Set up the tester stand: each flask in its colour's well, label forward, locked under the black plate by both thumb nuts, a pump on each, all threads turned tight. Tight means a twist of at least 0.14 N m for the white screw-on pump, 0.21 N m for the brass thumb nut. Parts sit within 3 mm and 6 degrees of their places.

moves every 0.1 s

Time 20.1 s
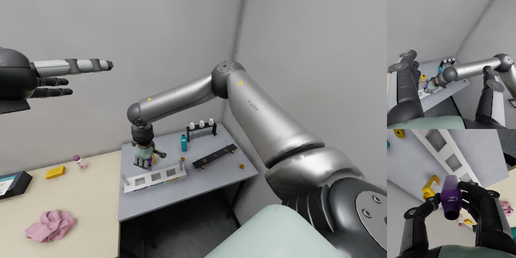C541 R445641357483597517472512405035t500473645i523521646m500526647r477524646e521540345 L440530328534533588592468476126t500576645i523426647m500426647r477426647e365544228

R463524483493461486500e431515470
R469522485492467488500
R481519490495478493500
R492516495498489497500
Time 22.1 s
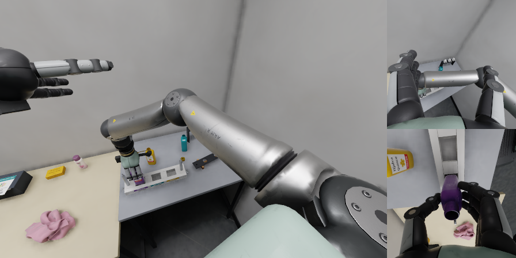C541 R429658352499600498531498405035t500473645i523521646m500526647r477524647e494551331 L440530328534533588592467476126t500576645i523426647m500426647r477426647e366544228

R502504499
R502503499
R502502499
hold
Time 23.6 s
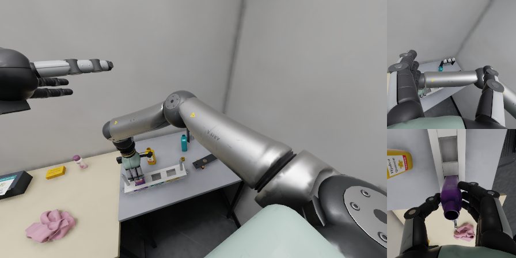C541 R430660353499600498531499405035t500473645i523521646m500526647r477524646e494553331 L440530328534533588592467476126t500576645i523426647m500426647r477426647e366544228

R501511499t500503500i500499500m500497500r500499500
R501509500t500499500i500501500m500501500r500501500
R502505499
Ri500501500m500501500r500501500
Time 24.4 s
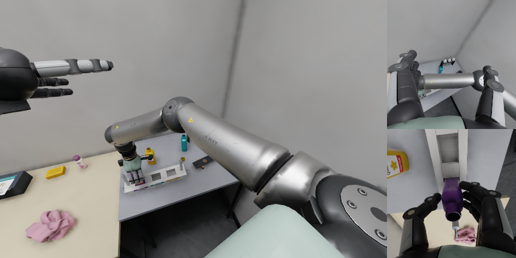C541 R430665353499600498531499405043t500470645i523525646m500530647r477529647e493557331 L440530328534533588592467476126t500576645i523426647m500426647r477426647e366544228

Rt500494500i500510500m500505499
Rr500504500
R502493499r500500499
R502480499i500501500r500499500
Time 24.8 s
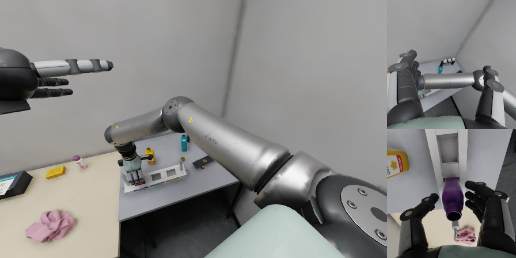C541 R430665353499600498531499405054t500464645i523535646m500535646r477536647e493556331 L440530328534533588592467476126t500576645i523426647m500426647r477426647e366544228

R502466501
R503456505502501502500
R506456514506503505500
R510467530511507510500
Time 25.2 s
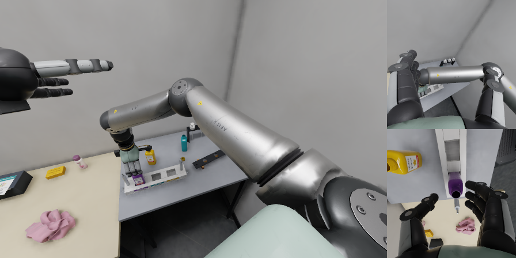C541 R430648356496600503529504404054t500464645i523535647m500535646r477535647e500544335 L440530328534533588592467476126t500576645i523426647m500426647r477426647e366544228

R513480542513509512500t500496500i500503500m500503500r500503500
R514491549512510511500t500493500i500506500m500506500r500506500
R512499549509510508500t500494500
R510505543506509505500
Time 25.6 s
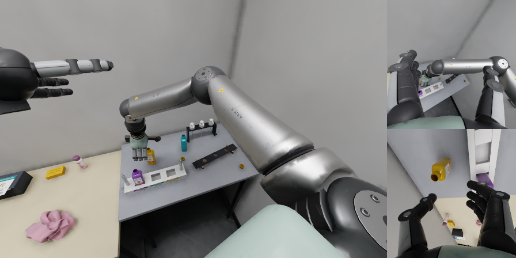C541 R434643374483597520515522404061t500460645i523538647m500539646r477539647e512542342 L440530328534533588592468476126t500576645i523426647m500426647r477426647e365544228

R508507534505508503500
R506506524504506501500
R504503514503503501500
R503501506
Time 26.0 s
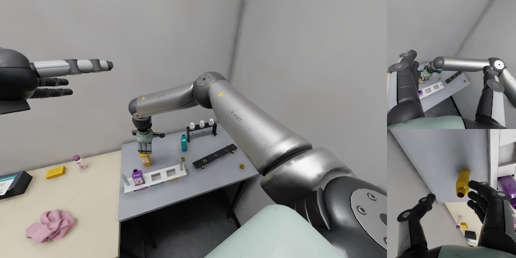C541 R437646388482594528503529404065t500458645i523541646m500541646r477541647e514545343 L440530328534533588592467476126t500576645i523426647m500426647r477426647e366544228

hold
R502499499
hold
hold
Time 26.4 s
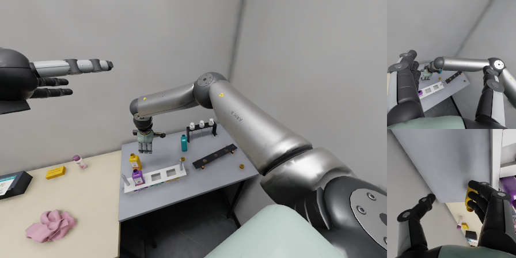C541 R437646388482594529503530405065t500458645i523541646m500541646r477541647e514546343 L440530328534533588592468476126t500576645i523426647m500426647r477426647e365544228

hold
hold
R489499492500499500500
R476499484499498500500
R467499478499497500500
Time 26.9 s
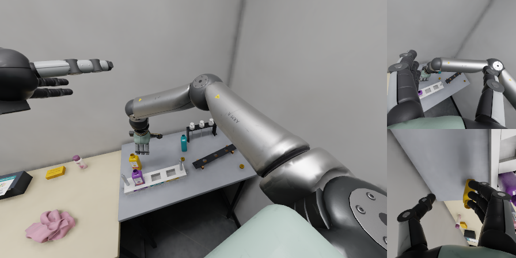C541 R432646385481594528505529404065t500458645i523541646m500541646r477541647e509546341 L440530328534533588592468476126t500576645i523426647m500426647r477426647e365544228

R466499478500497500500
R473499482500497500500
R482499487500498501500
R492498494
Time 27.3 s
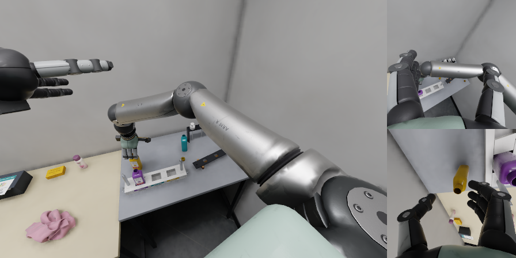C541 R420646378480594527509529405066t500458645i523541646m500541646r477541647e500549336 L440530328534533588592467476126t500576645i523426647m500426647r477426647e366544228

hold
R503499500
hold
hold
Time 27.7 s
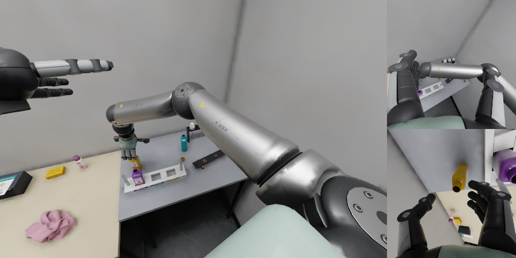C541 R419646378480594527508529405066t500458645i523541646m500541646r477541647e499549335 L440530328534533588592468476126t500576645i523426647m500426647r477426647e365544228

R501499499
R501501499t500502500i500498500m500498500r500498500
R500510498t500505500i500495500m500495500r500495500
R499520498501501500500
